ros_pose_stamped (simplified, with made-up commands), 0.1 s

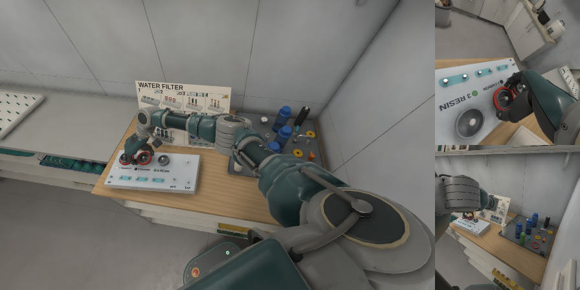R 594 87 80, 5 -2 -100, -6 100 -2, 57, tips 15 9 124, 24 80 125, 7 81 125, -10 43 56, -22 42 50. Base. Head -27 56. Camera 119 -34 725, 50 -25 -83, -45 -89 0
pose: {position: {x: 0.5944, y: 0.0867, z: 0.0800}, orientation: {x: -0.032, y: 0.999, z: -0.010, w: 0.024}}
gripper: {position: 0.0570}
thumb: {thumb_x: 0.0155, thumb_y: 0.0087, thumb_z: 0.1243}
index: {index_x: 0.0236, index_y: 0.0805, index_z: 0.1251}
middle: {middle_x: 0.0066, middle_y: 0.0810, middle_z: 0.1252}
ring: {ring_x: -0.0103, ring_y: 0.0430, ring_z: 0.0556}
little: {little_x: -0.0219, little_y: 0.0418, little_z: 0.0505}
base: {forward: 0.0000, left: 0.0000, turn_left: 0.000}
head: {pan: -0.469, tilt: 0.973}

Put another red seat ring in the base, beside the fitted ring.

pose: {position: {x: 0.5949, y: 0.0864, z: 0.0744}, orientation: {x: -0.032, y: 0.999, z: -0.010, w: 0.024}}
gripper: {position: 0.0424}
thumb: {thumb_x: 0.0156, thumb_y: 0.0196, thumb_z: 0.1236}
index: {index_x: 0.0237, index_y: 0.0764, index_z: 0.1245}
middle: {middle_x: 0.0059, middle_y: 0.0755, middle_z: 0.1242}
ring: {ring_x: -0.0105, ring_y: 0.0433, ring_z: 0.0554}
little: {little_x: -0.0214, little_y: 0.0413, little_z: 0.0512}
head: {pan: -0.468, tilt: 0.972}
